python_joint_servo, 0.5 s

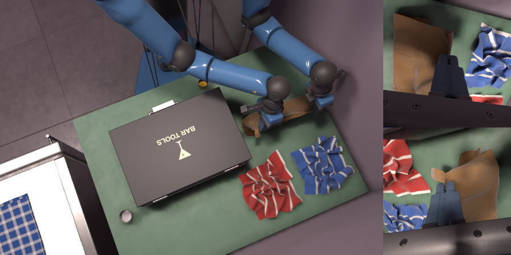R joints -46 28 75 -17 -98 -47, 502 131 114, 27 -14 -95, -96 -2 -27, 2. L joints 14 7 108 -4 -98 -103, 509 335 119, 26 13 -96, 96 2 26, 2. Torso joints 707. Base. Camera 674 -210 1339, -21 8 -97, 37 93 0
right.servo_j([-0.806, 0.496, 1.308, -0.295, -1.707, -0.818])
right.gripper.move(0.002)
left.servo_j([0.239, 0.114, 1.885, -0.064, -1.712, -1.791])
left.gripper.move(0.002)
torso.move(0.707)
base.move(0.000, 0.000, 0.000)

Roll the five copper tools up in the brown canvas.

right.servo_j([-0.772, 0.549, 1.132, -0.281, -1.586, -0.815])
right.gripper.move(0.000)
left.servo_j([0.226, 0.154, 1.737, -0.068, -1.606, -1.771])
left.gripper.move(0.000)
